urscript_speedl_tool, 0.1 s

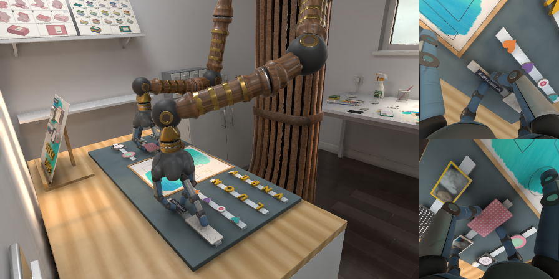R -310 466 1166, 0 100 1, -79 1 -61, 55, tips 0 -37 179, 135 0 166, 0 37 179, -135 0 166. L -126 467 681, 0 100 0, 80 0 61, 14, tips 0 17 179, 135 0 166, 0 -17 179, -139 0 163. Base. Camera 505, -2 36 93, 100 6 0

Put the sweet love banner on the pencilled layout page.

speedl(in_tool([0.002, 0.001, -0.054, 0.00, 0.00, 0.00]), a=5) # right
rq_move(203) # right
set_thumb([0.000, 0.000, 0.000]) # right
set_index([0.000, 0.000, 0.000]) # right
set_middle([0.000, 0.000, 0.000]) # right
set_ring([0.000, 0.000, 0.000]) # right
speedl(in_tool([0.004, 0.005, -0.045, 0.00, 0.00, 0.00]), a=5) # left
rq_move(255) # left
set_thumb([0.000, 0.000, 0.000]) # left
set_index([0.000, 0.000, 0.000]) # left
set_middle([0.000, 0.000, 0.000]) # left
set_ring([0.000, 0.000, 0.000]) # left
set_base([0.000, 0.000, 0.00])
